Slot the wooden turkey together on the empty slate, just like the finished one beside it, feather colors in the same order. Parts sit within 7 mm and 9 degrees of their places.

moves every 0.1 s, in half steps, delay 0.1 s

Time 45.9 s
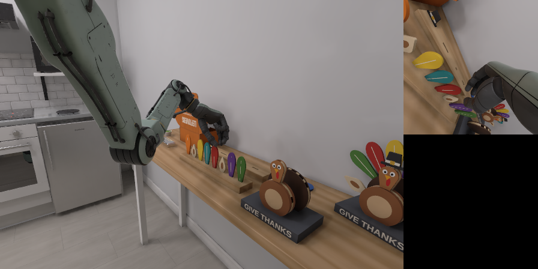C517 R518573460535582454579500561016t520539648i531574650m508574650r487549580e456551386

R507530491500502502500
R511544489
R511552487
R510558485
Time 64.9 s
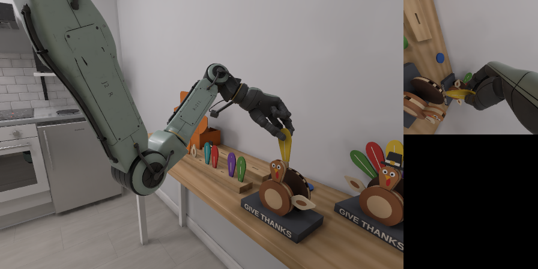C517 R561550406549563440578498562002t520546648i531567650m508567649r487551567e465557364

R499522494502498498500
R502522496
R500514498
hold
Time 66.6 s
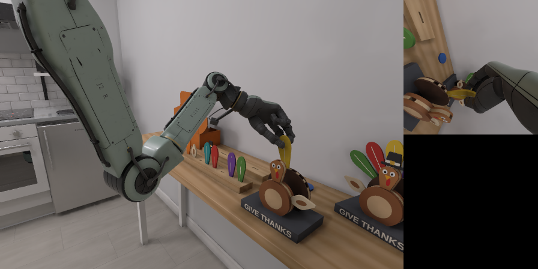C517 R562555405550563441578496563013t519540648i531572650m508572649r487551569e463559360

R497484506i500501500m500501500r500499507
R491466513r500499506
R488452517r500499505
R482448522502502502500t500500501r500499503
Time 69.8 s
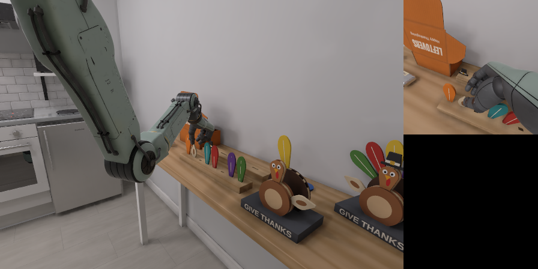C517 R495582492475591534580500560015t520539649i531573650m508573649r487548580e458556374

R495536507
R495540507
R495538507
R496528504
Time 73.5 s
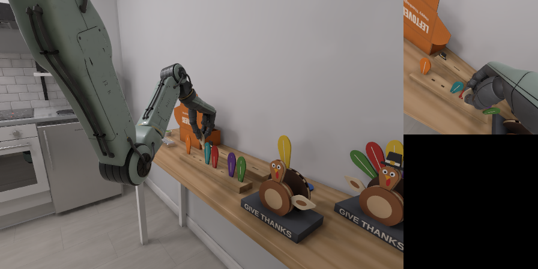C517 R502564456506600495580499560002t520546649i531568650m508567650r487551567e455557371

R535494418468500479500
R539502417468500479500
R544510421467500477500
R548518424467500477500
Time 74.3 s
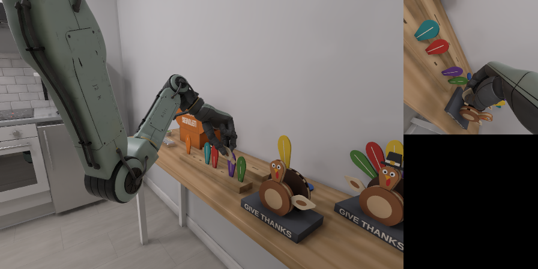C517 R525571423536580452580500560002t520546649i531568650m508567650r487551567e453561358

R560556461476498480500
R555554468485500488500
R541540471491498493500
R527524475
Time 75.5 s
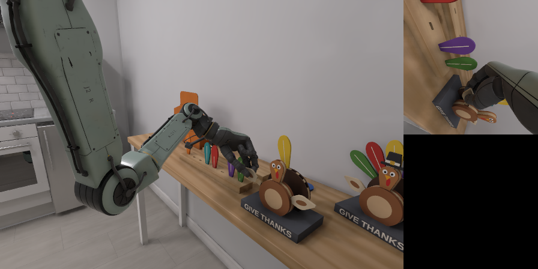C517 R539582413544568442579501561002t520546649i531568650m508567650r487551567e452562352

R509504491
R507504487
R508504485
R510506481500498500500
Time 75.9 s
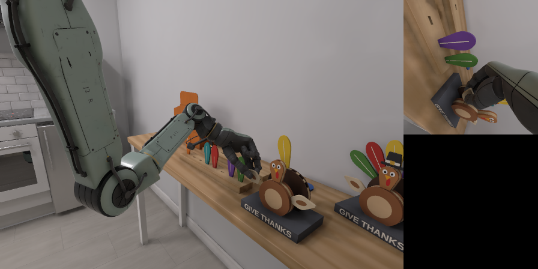C517 R541583410544569442579502561002t520547649i531568650m508567650r487551567e452562351

R510508481
R507506489
hold
hold
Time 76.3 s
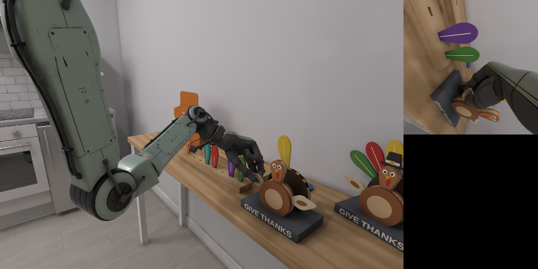C517 R543584408544569442578502562002t520547649i531568650m508567650r487551567e451562349

hold
hold
hold
hold
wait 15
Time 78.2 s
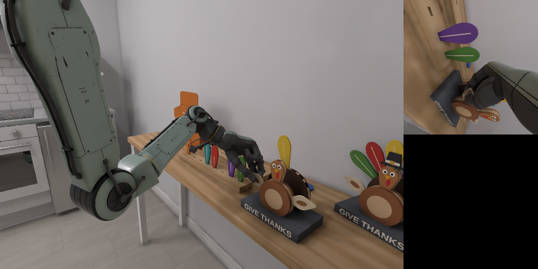C517 R543584408544568442578502562002t520547649i531568650m508567650r487551567e451562349

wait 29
Rt500510497m500496499
Rt500505498i499497499m500498499
Rt500499500i500501500m500500499
Rm500500499
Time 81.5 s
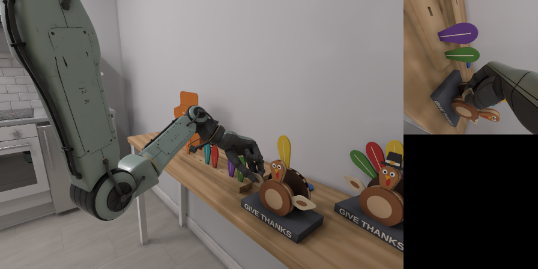C517 R543584408544568442578502562002t519546649i531568650m508567650r487551567e451562349

Ri500501500m500501500
Rt500499500i500501500m500501500
Ri500502500m500502500
Rt500494500i500505500m500505500r500499501
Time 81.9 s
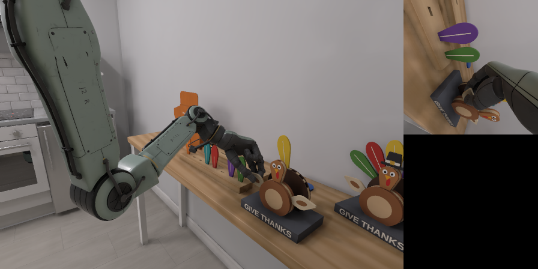C517 R543584408544568442578502562006t520544649i531569650m508568650r487551567e451562349

Ri500505500r500498506
Ri500503500r500498509
Rr500498509
R495494509m500501500r500499506
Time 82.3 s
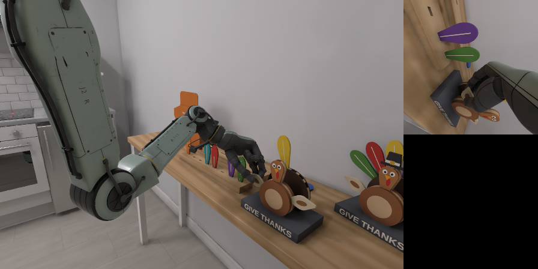C517 R543584408544568442578502562015t519539649i531574650m508573650r487549572e451562349

R484486522r500500504
R476480535r500500502
R470476543
R461468548502500502500
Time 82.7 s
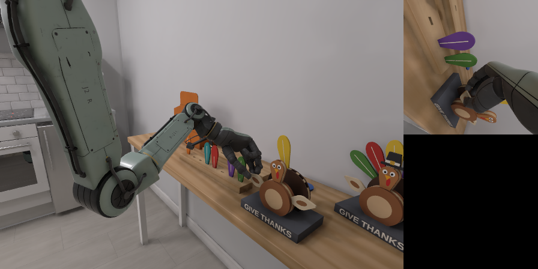C517 R540582412544568442578502562016t520539649i531574650m508574650r487549579e452562352

R451462553507500505500
R446460562515502510500
R443460572524502518500
R449466584531502523500
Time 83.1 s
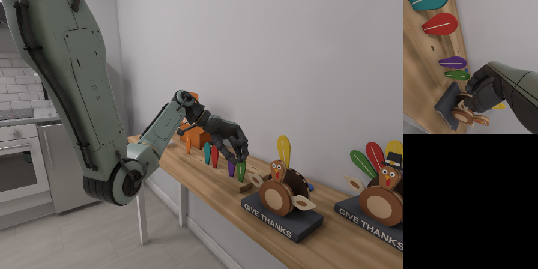C517 R529574424542573446578501562016t520539649i531574650m508574650r487548579e453560360

R457472591533502525500
R466480594531502523500
R472486598531504523500
R479490601533502523500
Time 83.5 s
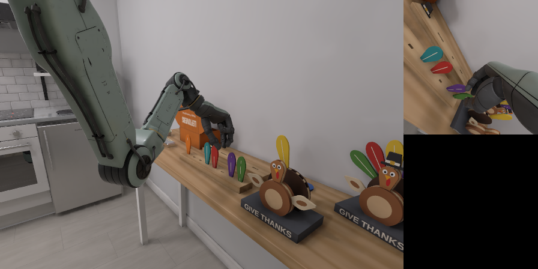C517 R518569444527589464579500561016t520539649i531574650m508574650r487548579e456557372

R485494602533502523500
R489500602533502523500
R493506601533502523500
R497510601535502522500
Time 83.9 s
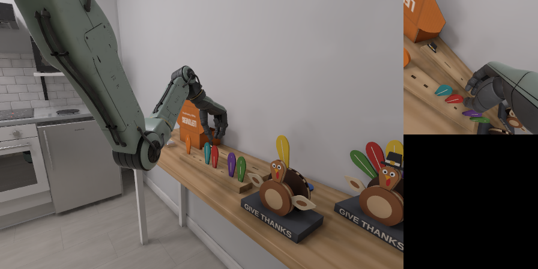C517 R513568468510598485580500560016t520539649i531574650m508574650r487548579e460551383

R501512600535502522500
R505518600535502522500
R509524600535502522500
R513530599535502522500
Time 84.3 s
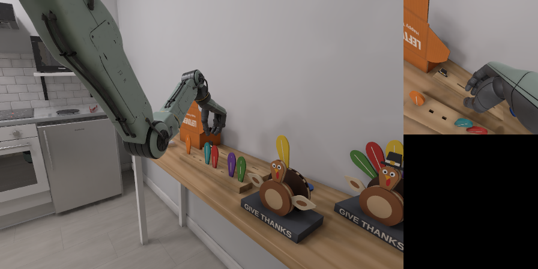C517 R512571491493599509581501559016t520539649i531574650m508574650r487548579e465547390

R516534597535504522500
R517540587532504519500
R518544576528502515500
R517546563521502512500
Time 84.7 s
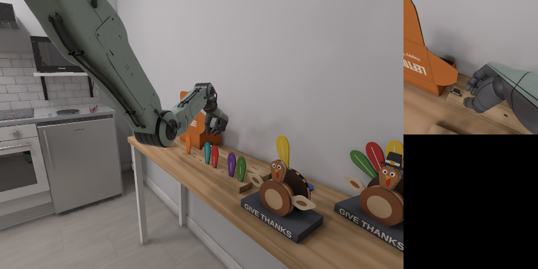C517 R514578513477592531582501557016t520539649i531574650m508574650r487548579e470541397

R515542545513502507500
R509536525508502503500
R505518510
R502506500
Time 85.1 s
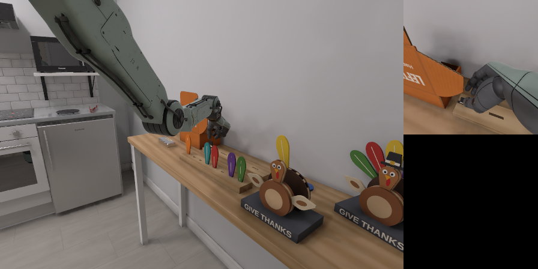C517 R516586525471587540582501557016t520539649i531574650m508574650r487548579e474535403

hold
hold
R496518502
R492536505
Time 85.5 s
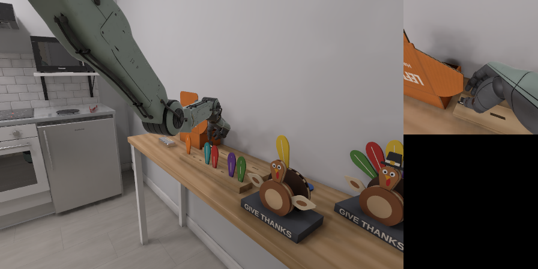C517 R516587525471586541582500557016t520539649i531574650m508574650r487548579e474535402

R493542507
R493538509
R496524504
R500506502500500498500
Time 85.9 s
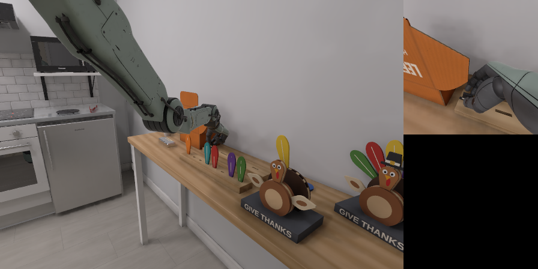C517 R514595526471586541582501557016t520539649i531574650m508574650r487548579e474534405

R500498500
Rt500502500i500499500m500499500
Rt500505500i500496500m500495500
Rt500505500
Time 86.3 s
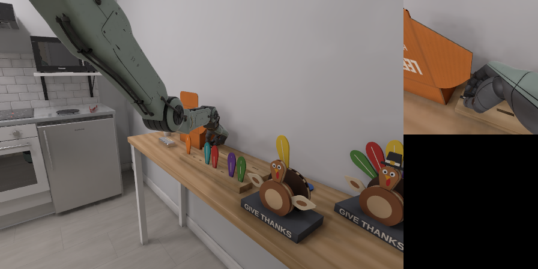C517 R514596526472587541582500557016t520539649i531574650m508574650r487548579e474533405

Rt500505500i500496500m500495500
Rt500505500i500496500m500495500
Rt500505500i500496500m500495500
Rt499500500i500495500m500499500
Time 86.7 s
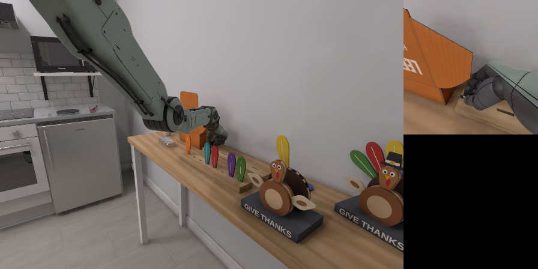C517 R514596526472587541582500557005t520545649i531569650m508568650r487548579e474533405

Rt500503499i499500500m500499499
Rt500507497i499499499m500497498r500500499
Rt501512497i499498499m500495498r500500496
Rt501512496i499496498
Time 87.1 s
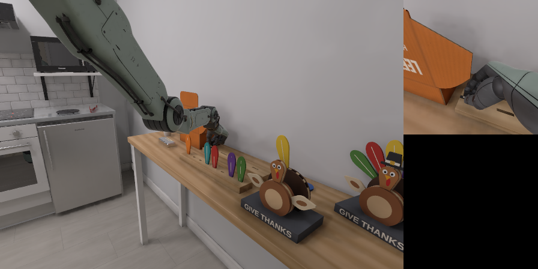C517 R514596526472587541582500557003t520545649i530568650m508567650r487548579e474533405

Rt501510497m499494498r500500496
Ri499495498r500500497
Rm499494497r500500497
Rr500501497
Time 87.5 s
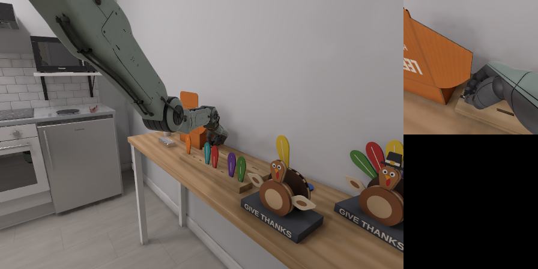C517 R514596526472587541582500557002t520547649i530568650m508567650r487548574e474533405

R500498500r500501497
R500484500
R502468500t501510497i500496499r500501497
R502460498
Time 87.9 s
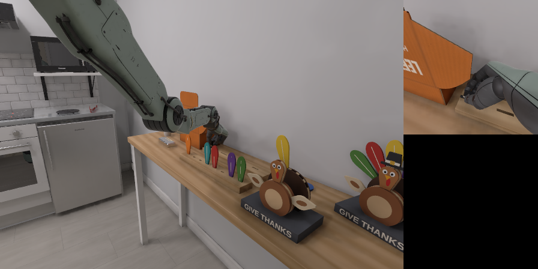C517 R514594526472587541582500557002t520546649i530568650m508566650r487549571e473534404

R503456492
R509450473r500501498
R517448450
R523448429498498500500
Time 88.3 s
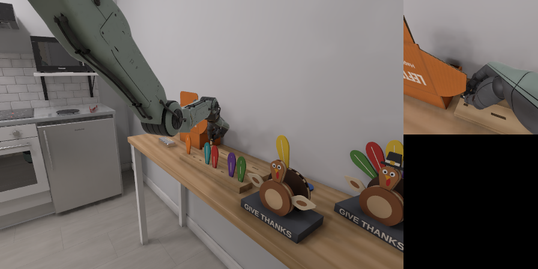C517 R515585524472587541582500557002t520546649i531568650m508566650r487550568e473537401

R525452415
R526456409
R526460407498500498500
R526462405
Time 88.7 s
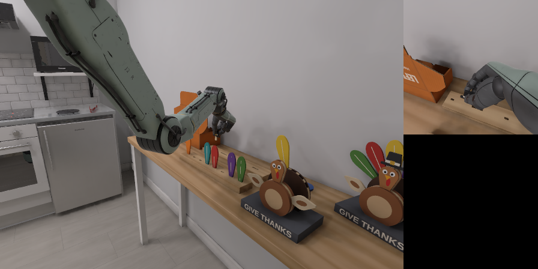C517 R521574506472587541582500557002t520546649i531568650m508566650r487551567e473545389

R528464402
R528464400498498500500
R526464401
R526466401498498498500
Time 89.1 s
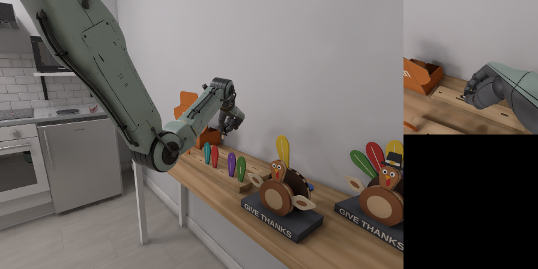C517 R527565485474588540582499557002t520546649i531568650m508566650r487551567e472551377

R526466401496498498500
R528466400
R528466402
R528466400498500500500
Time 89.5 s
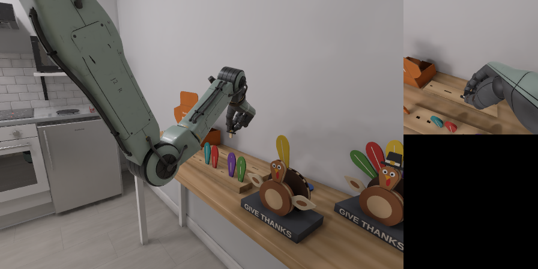C517 R533557463475588539582498557002t520546649i531568650m508566650r487551567e473554368

R528466400498500498500
R528468400496498498500
R528468400
R530470400
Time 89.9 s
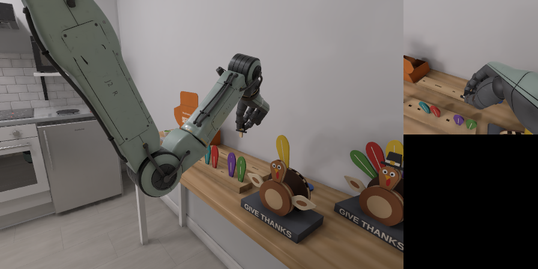C517 R539550441476589538582498557002t520546649i531568650m508566650r487551567e475556360

R532472400498500498500
R533476398
R533482396
R533492398498498500500
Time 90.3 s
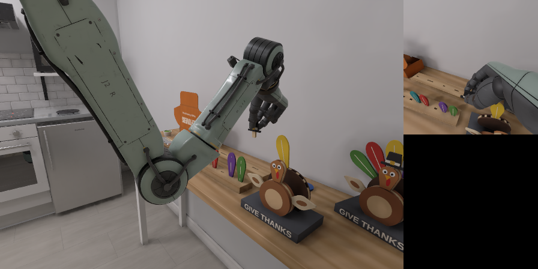C517 R546543416477590538582497557002t520546649i531568650m508566650r487551567e481555351

R534502400496498498500
R531512412
R525522431
R516528458
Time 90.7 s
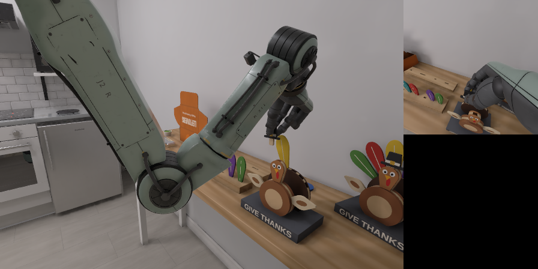C517 R552544397477590536582497558002t520546649i531568650m508566650r487551567e483555345

R506528481
R502518496
hold
hold
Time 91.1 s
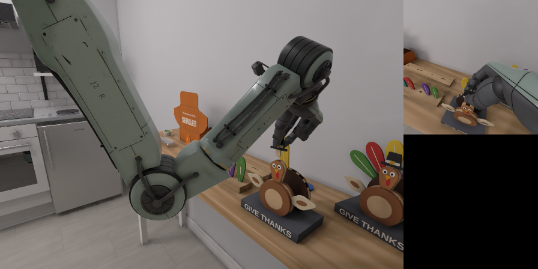C517 R554549392477590536581497558002t520546649i531568650m508566650r487551567e481556343

hold
R502504498502498500500
R502510496504494500500
R502512496
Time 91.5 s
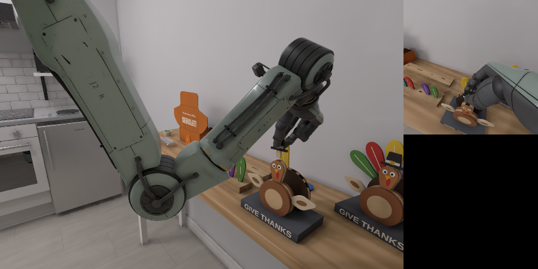C517 R555550391476590537580497560002t520546649i531568650m508566650r487551567e480556342

R502512498
R500516500502500498500
R498520498502500496500
R498522496502500496500
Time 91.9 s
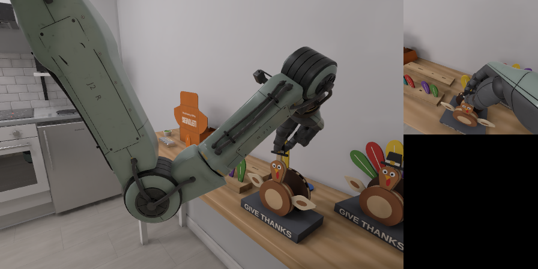C517 R555554391478590538580495560002t520546649i531568650m508566650r487551567e478557342

R502520496
R502514496
hold
hold
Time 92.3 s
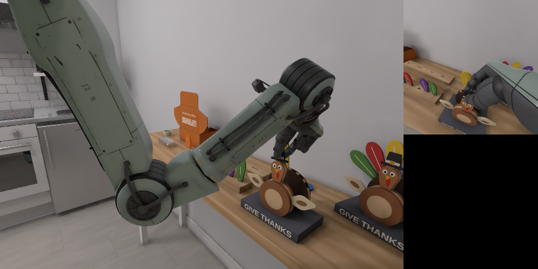C517 R555557390478590538580494560002t520546649i531568650m508566650r487551567e476558341

hold
Rt500505498i499497499m500498499
Rt501500500i500499500m500499500
Rt500499500i500501500m500501500
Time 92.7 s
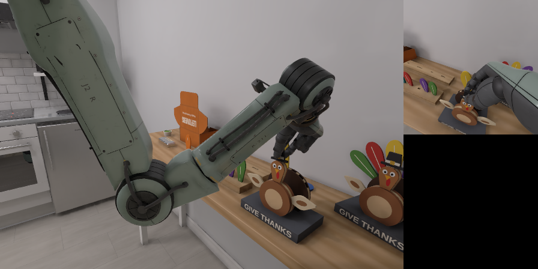C517 R555557390479590538580494560002t520546649i531568650m508567650r487551567e476558341

hold
Rt500499500i500502500m500501500
Ri500502500m500501500
Rt500495500i500505500m500505500r500500501
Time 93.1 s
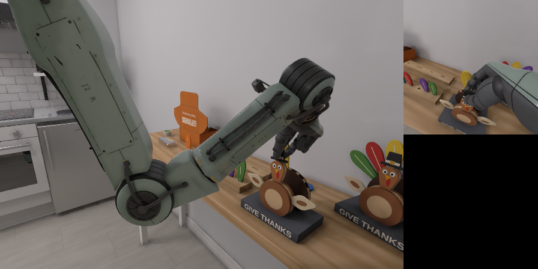C517 R555557390479590538580494560006t520544649i531569650m508568650r487551567e475558341

Rt500494500i500505500m500506500r500498506
Rt500495500i500503500r500499507
Rm500502500r500500508
Rr500499507
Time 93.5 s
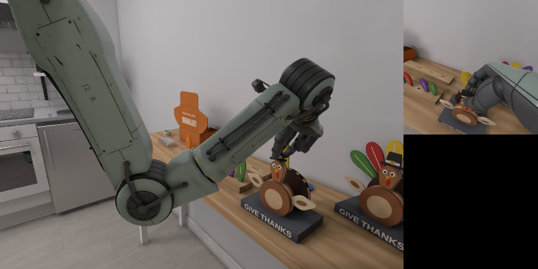C517 R555557390479590538580494560016t520538649i531574650m508574650r487550574e475558341

hold
R500490500r500499503
R502472500
R500458500
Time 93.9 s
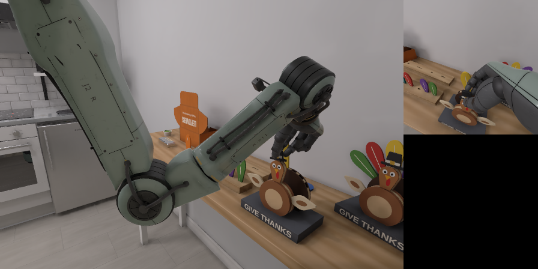C517 R555555390478590538580494560017t520538649i531574650m508574650r487549579e476558341

R498450504
R489454525498500498500
R470468556493500495500
R458482575487500491500
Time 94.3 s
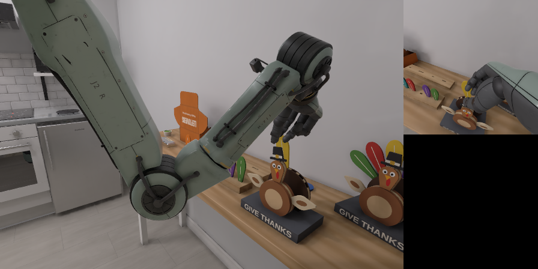C517 R553545394480591537580493560017t520538649i531574650m508574650r487549579e481556343

R452494582481500488500
R452500582478500486500
R456506579481500488500
R458508577481500488500
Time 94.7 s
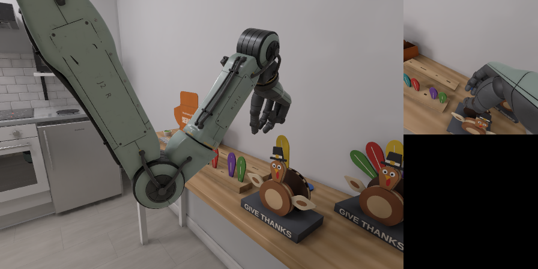C517 R542545413490597521579495561017t520538649i531574650m508574650r487549579e476556354

R456510577480500486500
R454512577480500486500
R454514577480500486500
R456516579480502486500
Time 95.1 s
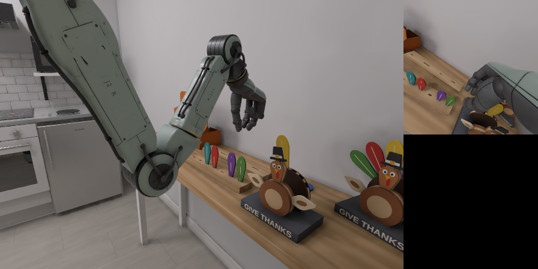C517 R534547427499600508579496561017t520538649i531574650m508574650r487549579e472556362

R456516579480502486500
R455520583478500486500
R451524588476500486500
R448526592476500484500
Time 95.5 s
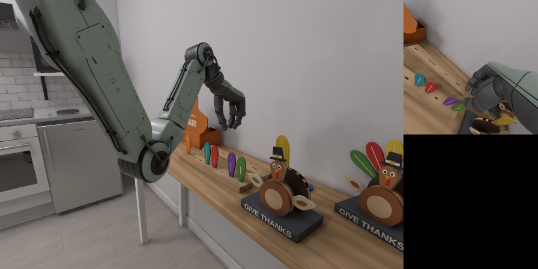C517 R523552447511599488580498561017t520538649i531574650m508574650r487549579e465554376

R448528592476500482500
R449534590476500482500
R451538588476500484500
R454546581478500486500
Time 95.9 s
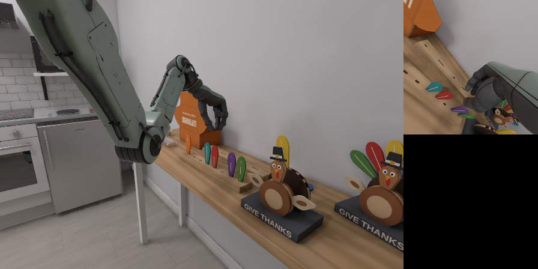C517 R513558464522593472580499560017t520538649i531574650m508574650r487549579e460550387

R462556573483500488500
R473560549487500491500
R488554523495500494500
R498538504500500498500
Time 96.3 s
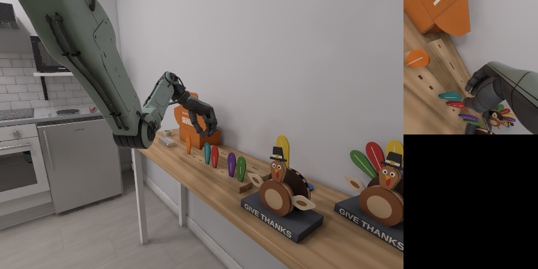C517 R505571477530586459580500560017t520538649i531574650m508574650r487549579e454544398

hold
R502502498
hold
hold
